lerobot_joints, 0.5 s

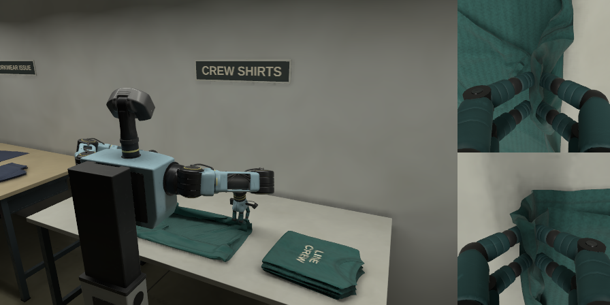R joints 79 50 -103 94 73 -62 -126, 514 -246 53, 16 0 -99, -98 7 -16, 1, tips 18 -11 129, 19 6 127, -19 8 128, -19 -9 128. L joints 90 54 -104 109 -99 73 52, 467 211 130, 9 -1 -100, 99 -9 9, 0, tips 18 11 128, 19 -5 127, -19 -8 128, -19 8 128. Torso joints 743. Base. Camera -840 -786 865, 87 39 -30, 40 -92 -2
{"right_j1.pos": 78.7, "right_j2.pos": 50.4, "right_j3.pos": -103.4, "right_j4.pos": 94.1, "right_j5.pos": 72.9, "right_j6.pos": -62.4, "right_j7.pos": -126.2, "right_grip.pos": 1, "right_thumb_x.pos": 18.4, "right_thumb_y.pos": -11.2, "right_thumb_z.pos": 128.6, "right_index_x.pos": 18.6, "right_index_y.pos": 6.2, "right_index_z.pos": 127.0, "right_middle_x.pos": -18.6, "right_middle_y.pos": 7.8, "right_middle_z.pos": 128.0, "right_ring_x.pos": -18.6, "right_ring_y.pos": -8.6, "right_ring_z.pos": 128.3, "left_j1.pos": 89.9, "left_j2.pos": 53.7, "left_j3.pos": -104.3, "left_j4.pos": 108.8, "left_j5.pos": -99.2, "left_j6.pos": 73.1, "left_j7.pos": 51.7, "left_grip.pos": 0, "left_thumb_x.pos": 18.0, "left_thumb_y.pos": 10.9, "left_thumb_z.pos": 128.3, "left_index_x.pos": 18.6, "left_index_y.pos": -5.4, "left_index_z.pos": 127.1, "left_middle_x.pos": -18.6, "left_middle_y.pos": -7.6, "left_middle_z.pos": 128.0, "left_ring_x.pos": -18.6, "left_ring_y.pos": 8.5, "left_ring_z.pos": 128.1, "t1.pos": 742.9, "forward.pos": 0.0, "left.pos": 0.0, "turn_left.pos": 0.0}

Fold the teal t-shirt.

{"right_j1.pos": 76.4, "right_j2.pos": 59.0, "right_j3.pos": -105.7, "right_j4.pos": 109.6, "right_j5.pos": 52.1, "right_j6.pos": -56.2, "right_j7.pos": -110.4, "right_grip.pos": 0, "right_thumb_x.pos": 18.5, "right_thumb_y.pos": 9.9, "right_thumb_z.pos": 116.6, "right_index_x.pos": 18.6, "right_index_y.pos": -21.6, "right_index_z.pos": 108.0, "right_middle_x.pos": -18.6, "right_middle_y.pos": -21.3, "right_middle_z.pos": 107.7, "right_ring_x.pos": -18.6, "right_ring_y.pos": 21.1, "right_ring_z.pos": 107.9, "left_j1.pos": 86.8, "left_j2.pos": 60.9, "left_j3.pos": -106.9, "left_j4.pos": 121.6, "left_j5.pos": -113.9, "left_j6.pos": 68.4, "left_j7.pos": 72.0, "left_grip.pos": 0, "left_thumb_x.pos": 18.4, "left_thumb_y.pos": -9.3, "left_thumb_z.pos": 117.2, "left_index_x.pos": 18.6, "left_index_y.pos": 22.3, "left_index_z.pos": 107.9, "left_middle_x.pos": -18.6, "left_middle_y.pos": 22.0, "left_middle_z.pos": 107.8, "left_ring_x.pos": -18.6, "left_ring_y.pos": -21.6, "left_ring_z.pos": 107.7, "t1.pos": 742.9, "forward.pos": -0.2, "left.pos": 0.0, "turn_left.pos": 0.0}
